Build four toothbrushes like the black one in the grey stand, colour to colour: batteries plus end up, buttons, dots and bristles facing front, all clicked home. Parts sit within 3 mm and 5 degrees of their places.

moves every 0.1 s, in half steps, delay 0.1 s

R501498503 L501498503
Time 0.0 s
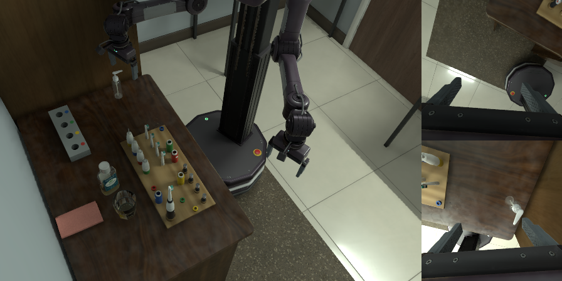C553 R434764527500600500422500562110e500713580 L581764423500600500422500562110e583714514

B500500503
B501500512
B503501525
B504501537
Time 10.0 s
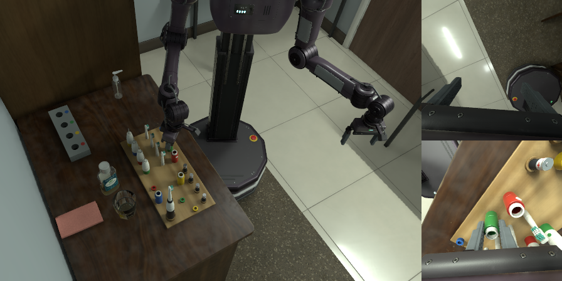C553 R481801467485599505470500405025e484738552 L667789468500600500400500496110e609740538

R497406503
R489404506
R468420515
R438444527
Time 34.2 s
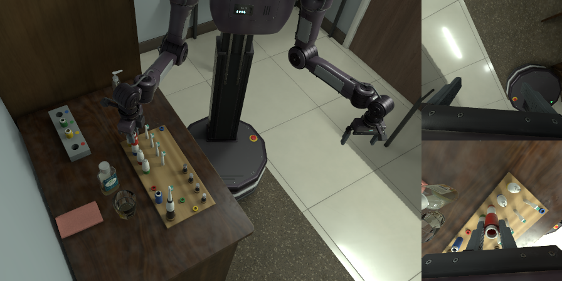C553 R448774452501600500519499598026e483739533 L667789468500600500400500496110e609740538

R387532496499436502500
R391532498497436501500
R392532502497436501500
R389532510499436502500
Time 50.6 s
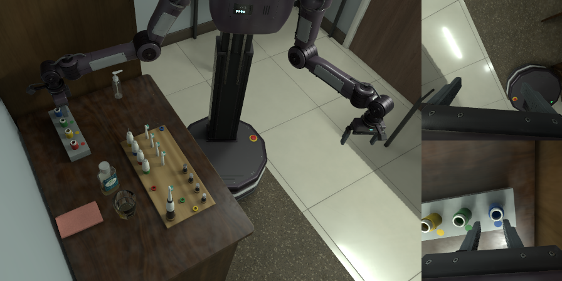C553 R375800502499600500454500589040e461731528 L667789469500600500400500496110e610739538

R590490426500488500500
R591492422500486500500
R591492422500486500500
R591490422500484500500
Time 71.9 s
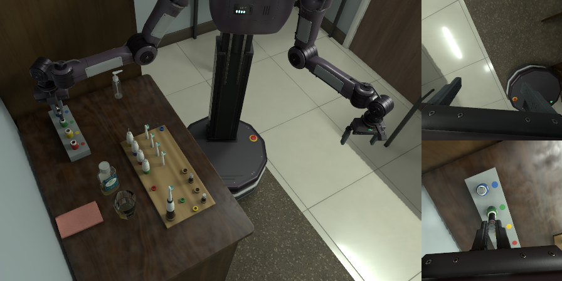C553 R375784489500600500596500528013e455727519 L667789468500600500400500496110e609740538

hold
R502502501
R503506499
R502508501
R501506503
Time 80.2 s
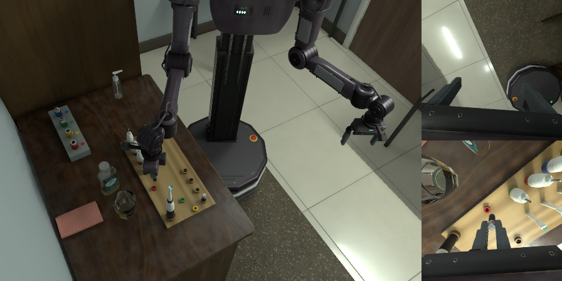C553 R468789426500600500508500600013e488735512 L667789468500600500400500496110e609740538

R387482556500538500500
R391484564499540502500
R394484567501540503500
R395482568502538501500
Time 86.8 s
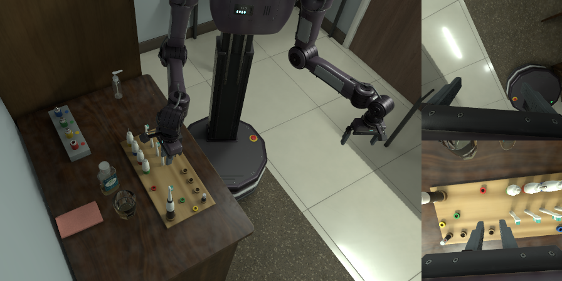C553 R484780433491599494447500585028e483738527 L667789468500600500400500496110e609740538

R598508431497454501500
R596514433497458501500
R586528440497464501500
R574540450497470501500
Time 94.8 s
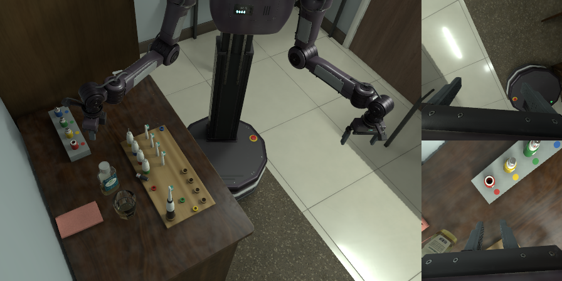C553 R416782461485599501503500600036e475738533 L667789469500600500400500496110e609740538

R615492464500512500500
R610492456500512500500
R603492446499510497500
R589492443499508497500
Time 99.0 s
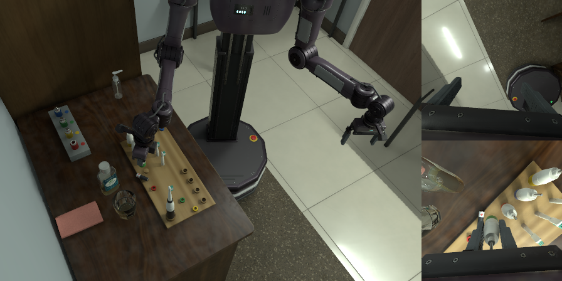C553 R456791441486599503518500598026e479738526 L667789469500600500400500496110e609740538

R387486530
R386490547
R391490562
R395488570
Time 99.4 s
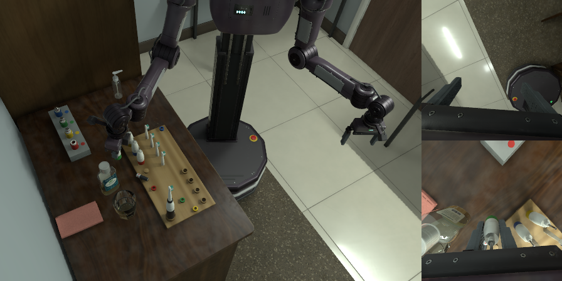C553 R432787447487599503517500599026e476737526 L667789468500600500400500496110e609740538

R398488573
R401488575
R401490577
R401490577500498500500
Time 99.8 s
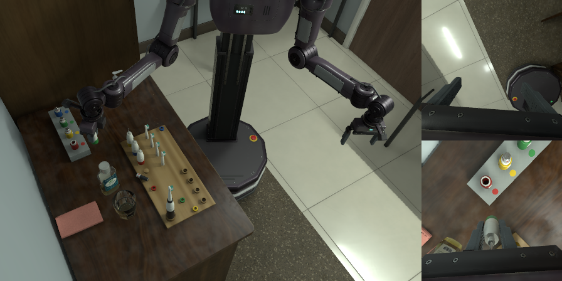C553 R409785462487599502517500599026e474737529 L667789469500600500400500496110e609740538

R403488577
R408488573
R415490567
R430494556
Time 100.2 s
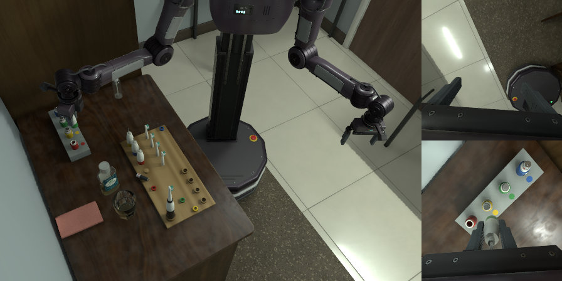C553 R387783479487599502516500599026e468735528 L667789468500600500400500496110e609740538

R446500543
R467506528
R485510516
R495506507
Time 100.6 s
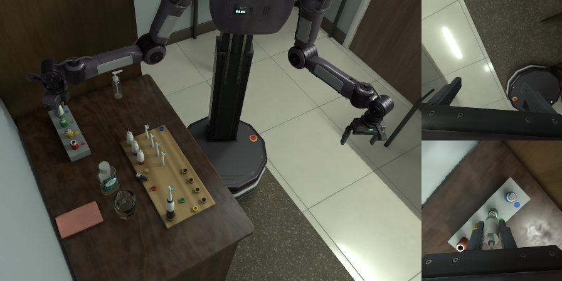C553 R375783488487599502516500599026e462732527 L667789468500600500400500496110e609740538

hold
hold
R504498501
R504500501
R504506501500496500500
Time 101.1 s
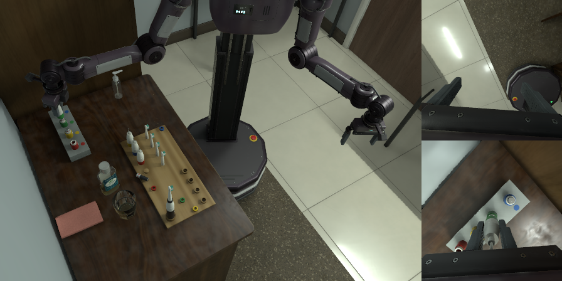C553 R374785489487599502516500599026e462732527 L667789468500600500400500496110e610740538

R504514501502494501500
R502518501
R502518501
R502512501
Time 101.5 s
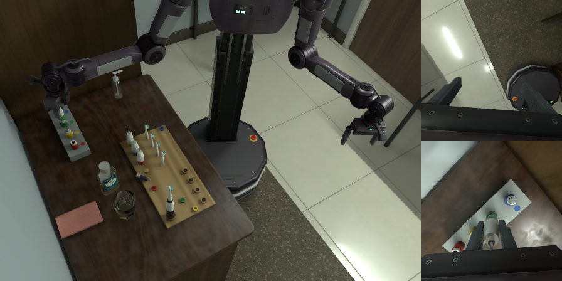C553 R374788488486599503513499599026e463732527 L667789468500600500400500496110e609740538

R503506503
R501504503
R501504503
R502504501
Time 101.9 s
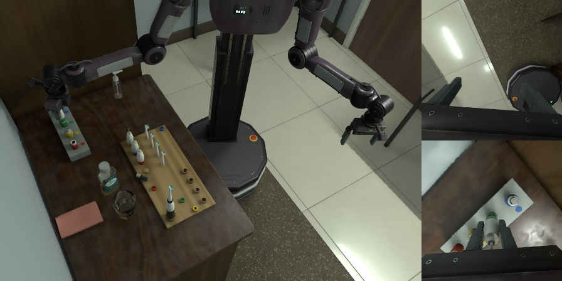C553 R374790488486599503513499599026e463732526 L667789468500600500400500496110e609740538

R502504501
hold
hold
R501496503
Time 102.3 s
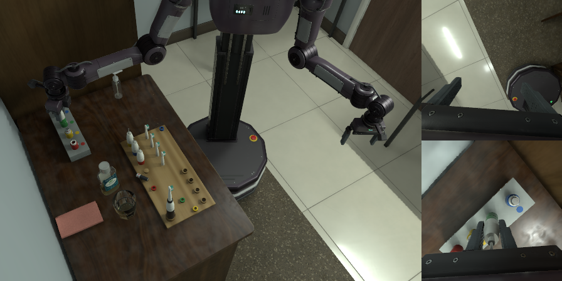C553 R374791488486599503513499599026e463732526 L667789468500600500400500496110e609740538

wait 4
R504496501
hold
hold
R501498503
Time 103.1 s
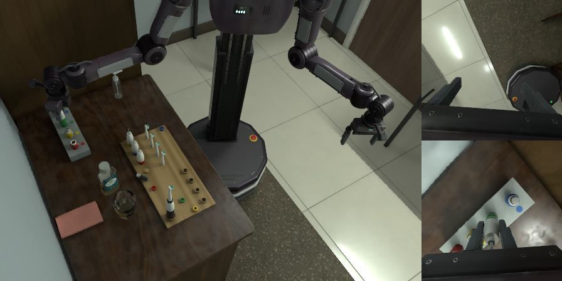C553 R375791488486599503513499599026e463732526 L667789468500600500400500496110e609740538

hold
R501500503
R502506501
R502510501
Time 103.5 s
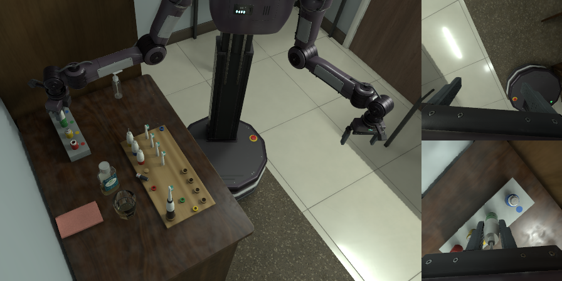C553 R374791488486599503513499599026e463732526 L667789468500600500400500496110e609740538

R503512503
R503514503
hold
R503510503
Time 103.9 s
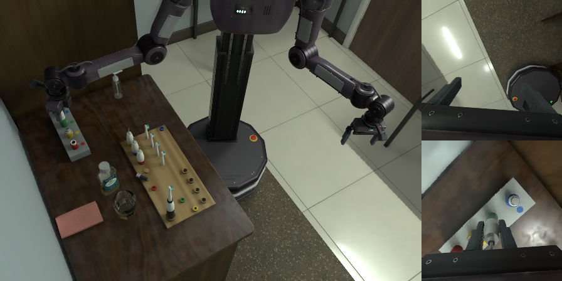C553 R374792488486599502513499599026e463732526 L667789469500600500400500496110e609740538

R503502503
R503496503
R503490503
R501484503
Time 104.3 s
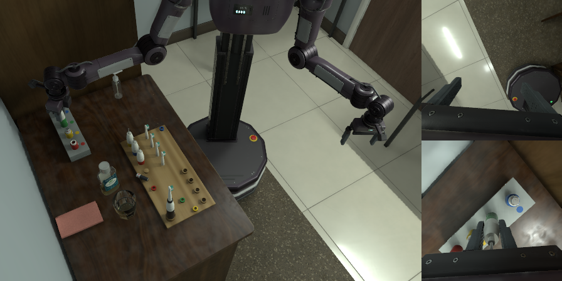C553 R374792488486599503513499599026e463733526 L666789468500600500400500496110e610740538

R502484501
R502488501
hold
hold
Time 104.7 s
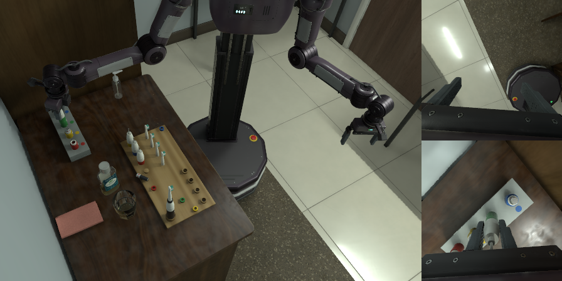C553 R374789488486599503513499599026e463732526 L667789469500600500400500496110e609740538

hold
R503504503
R503510503
R502510501
R502506501500500500514
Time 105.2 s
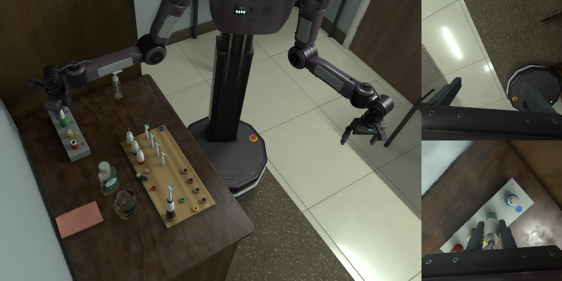C553 R374791488486599503513499599026e463732526 L667789468500600500400500496110e609740538

R501502503500500500511
hold
hold
hold
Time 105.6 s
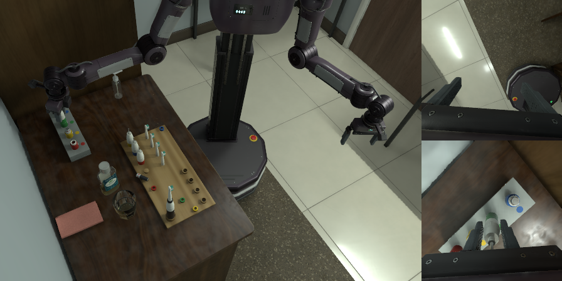C553 R374792488486599503513499599038e463732526 L667789468500600500400500496110e609740538

hold
R504496501
R513490501
R527484498
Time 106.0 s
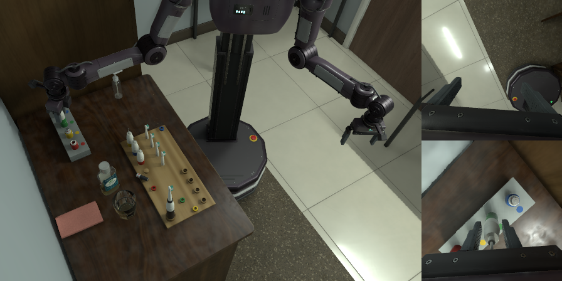C553 R375792488486599503513499599037e463732526 L667789468500600500400500496110e609740538

R549474489
R572466481499502497500
R590466469499504497500
R599470456499506497500
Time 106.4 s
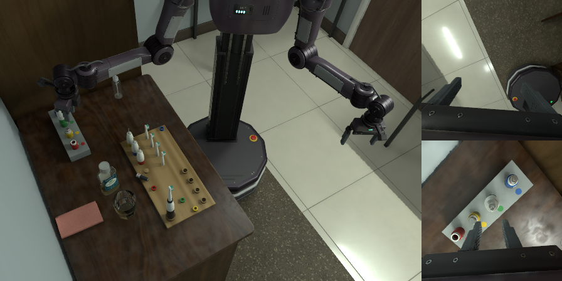C553 R387786485487599502514499599037e469735530 L667789468500600500400500496110e610740538

R602478444500508496500
R600484437500510496500
R598490431500510496500e516504502
R597492429498510493500e514502491
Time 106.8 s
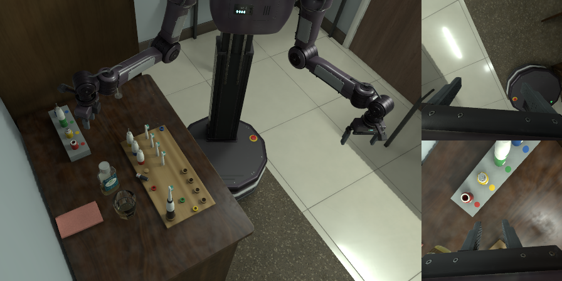C553 R409782472489599503520499598037e475738535 L667789468500600500400500496110e610740538

R597494429498512493500e507500483
R595496428498512495486e503500477
R593498427498510495500
R593498427496510494500
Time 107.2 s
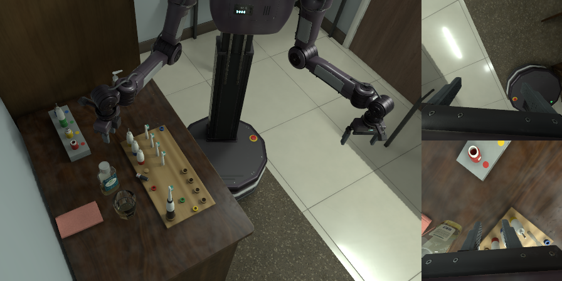C553 R430781456493600503529499596037e477738533 L667789468500600500400500496110e610740538

R593502427496510494500
R593510429498510495500
R587524433498510495500
R577538440497508497500
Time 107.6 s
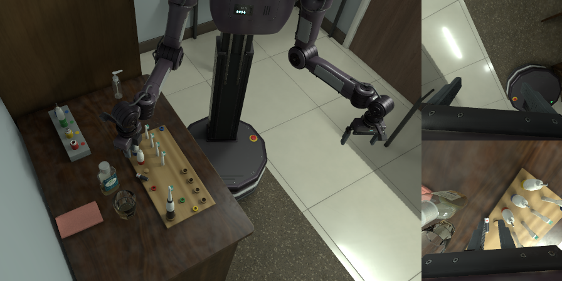C553 R451783440497600502536499593023e479737524 L667789468500600500400500496110e609740538

R557554458497506497500
R534564475497506497500
R515564489
R504558500498502499500
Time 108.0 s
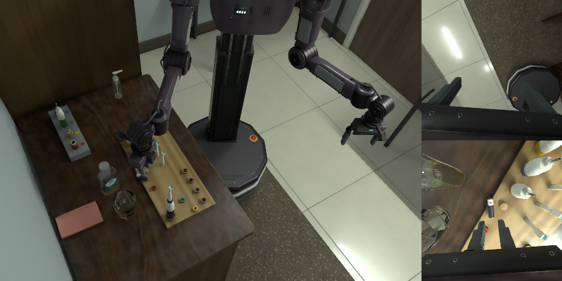C553 R462795432500600501541500591023e487736516 L667789468500600500400500496110e609740538

R499542502498502499500
R499524502
R499510502
hold
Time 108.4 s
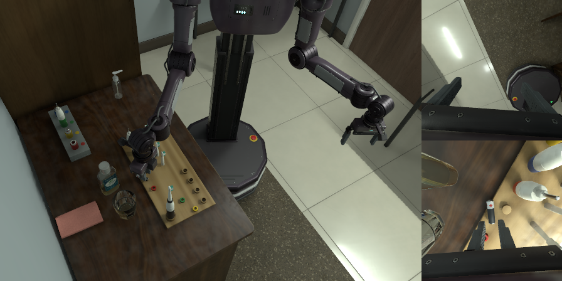C553 R462803432500600500542500591023e491736514 L667789469500600500400500496110e609740538

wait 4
R497500503
hold
hold
hold
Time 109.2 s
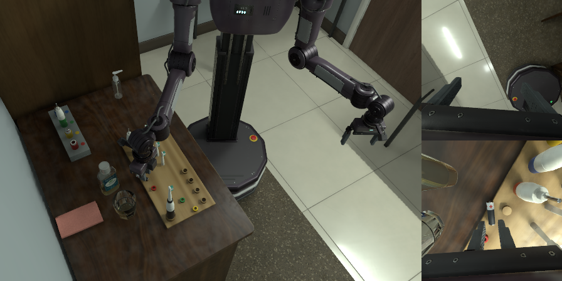C553 R462804432500600500542500591023e491736514 L667789468500600500400500496110e609740538

R499508502500502500500
R499520502
R499524502
R497524501
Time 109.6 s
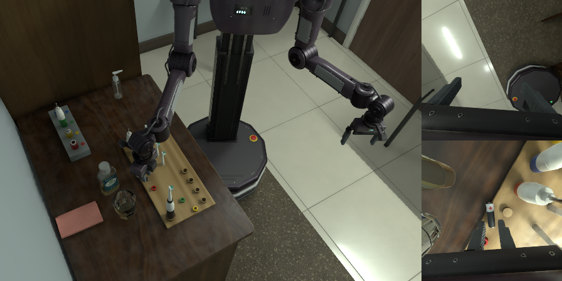C553 R462807432500600500542500591023e492736514 L667789468500600500400500496110e609740538

R499518502
R499510502500500500477
hold
hold
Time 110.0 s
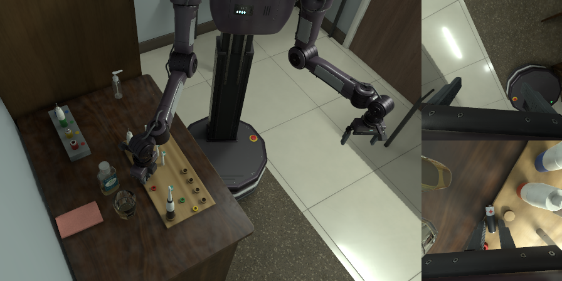C553 R461810432500600500542500591023e492735512 L667789468500600500400500496110e609740538

hold
hold
hold
R499496502
R499486502
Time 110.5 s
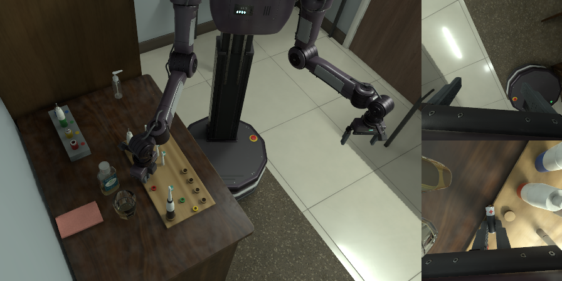C553 R461810432500600500543500591013e492735512 L667789468500600500400500496110e609740538

R499470504
R492448510500506500500
R477432519500514500500
R455438538500524500500
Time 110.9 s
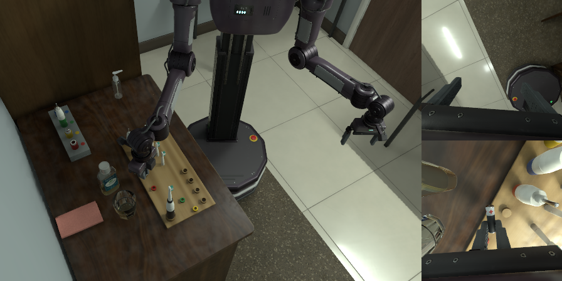C553 R460802433500600500545500589013e491736515 L667789468500600500400500496110e609740538

R433454555501532498500
R416474570501540498500
R407490577500544500500
R406504579500546500500
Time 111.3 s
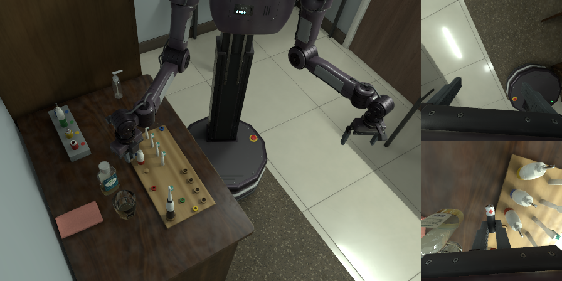C553 R444793445500600500567500574013e485738522 L667789469500600500400500496110e609740538

R408516575502546501500
R417534568502542501500
R430546558499536502500
R453552542499526502500
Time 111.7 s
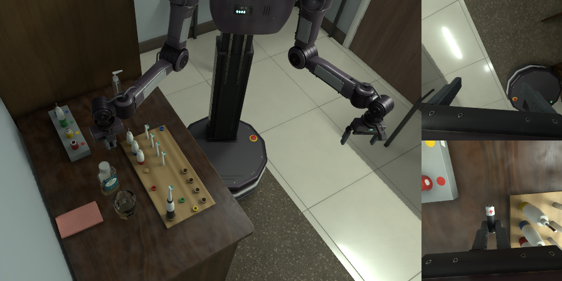C553 R425799461501600500588499548013e484738524 L667789469500600500400500496110e609740538

R473552524502518501500
R487540510502510501500
R496524505499504502500
R501510503499502502500
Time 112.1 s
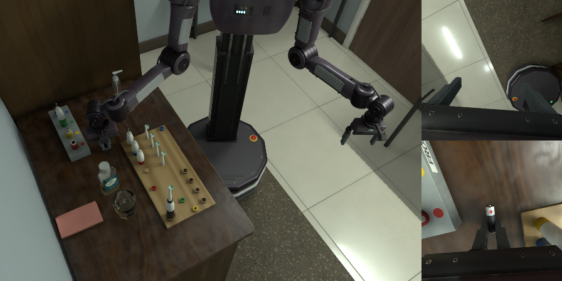C553 R419809465501600500593499537013e485737519 L667789468500600500400500496110e609740538

R502502501
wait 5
R502498501
hold
hold
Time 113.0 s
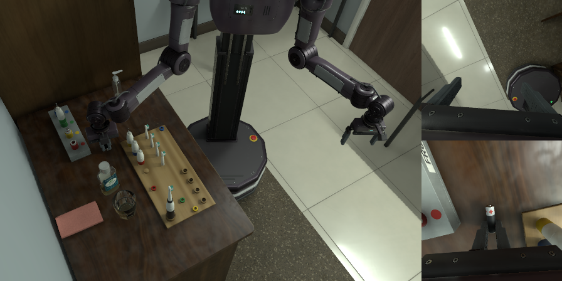C553 R420810465500600500593500537013e486737518 L667789468500600500400500496110e609740538

hold
R501504503
R501508503
R501508503
R499508502
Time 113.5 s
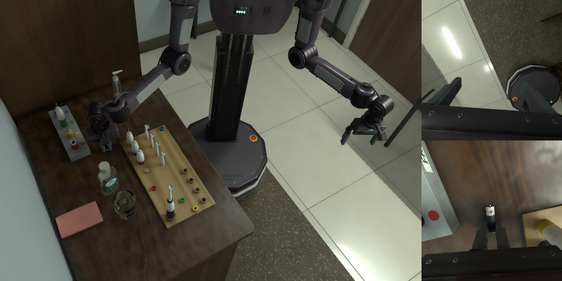C553 R420811465500600500593500537013e486737518 L667789468500600500400500496110e609740538

hold
R501502503
hold
R501500503500500500514
hold
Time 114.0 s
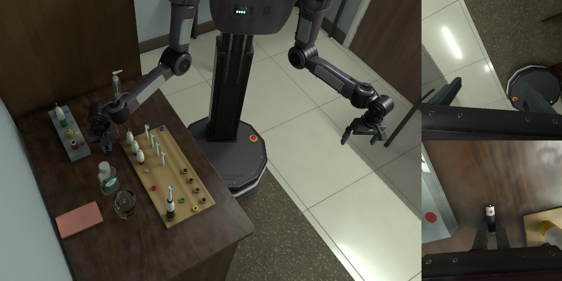C553 R420812465500600500593500537013e486737518 L667789468500600500400500496110e609740538

hold
hold
hold
hold
R500496500
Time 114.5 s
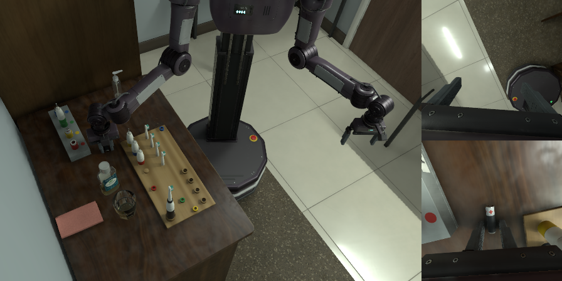C553 R420812465500600500593500537027e486737518 L667789468500600500400500496110e609740538

R500490500
R500482500498500499500
R501476503493500497500
R500474506483500493500
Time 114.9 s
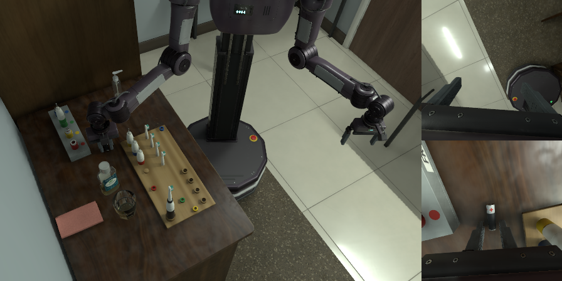C553 R420810465500600499593500537027e486737518 L667789468500600500400500496110e609740538

R496476509472500489500
R496480511463500485500
R496486511455500482500
R495492513452500481500
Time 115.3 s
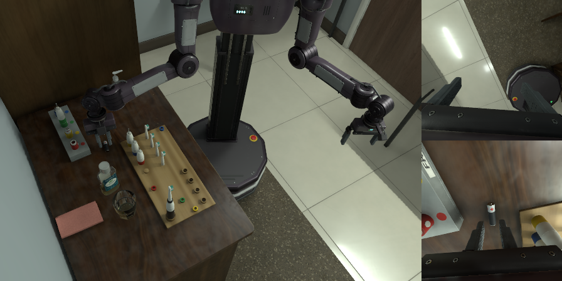C553 R419805467510597476593500537027e493736514 L667789469500600500400500496110e609740538

R496496516450500480500
R497498518450500480500
R498500516452502481500
R497502514454502482500
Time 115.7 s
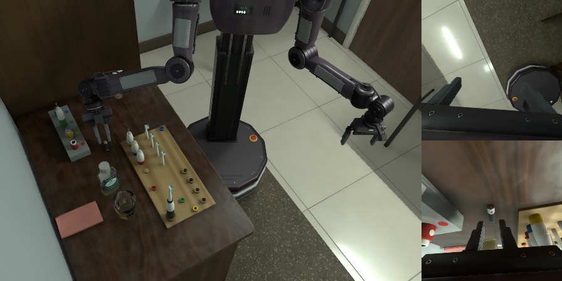C553 R418804470523578442593500537027e490729499 L667789468500600500400500496110e609740538

R497502512457500483500
R496502509465500486500
R499502508476500490500
R500502506485500494500
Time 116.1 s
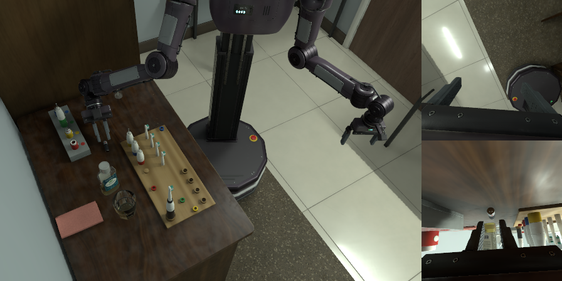C553 R417805471531554422593500537027e475725498 L667789469500600500400500496110e609740538

hold
R501500503498500499500
hold
hold
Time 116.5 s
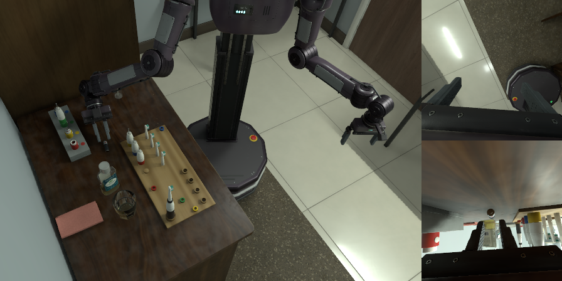C553 R417806472532550419593500537027e471725500 L667789468500600500400500496110e609740538

R501506503
R501514503
R501516503
R501516503
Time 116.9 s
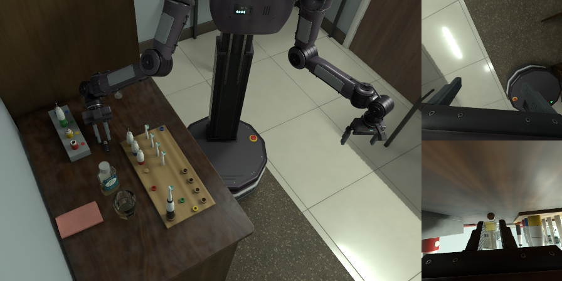C553 R417808472532550420593500537027e470726501 L667789468500600500400500496110e609740538

R501512503
R499506502500500500473
hold
hold
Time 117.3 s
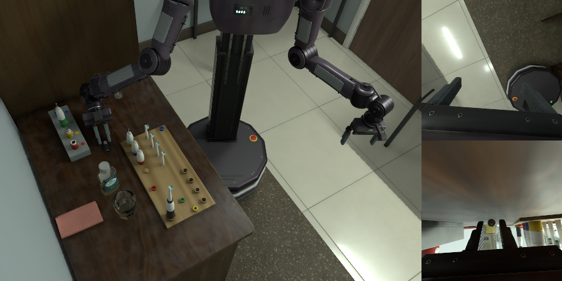C553 R417810472532550419593500537027e468726503 L667789468500600500400500496110e609740538

hold
hold
hold
R502496501
R502484501
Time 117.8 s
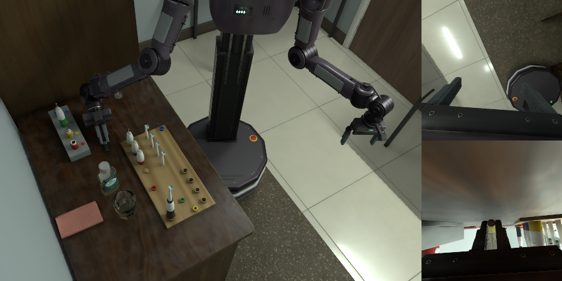C553 R417810472532550420593500537013e468726503 L667789468500600500400500496110e609740538

R501472503502500501500
R496460500513492505500
R491450496525482512500
R483456493536474518500
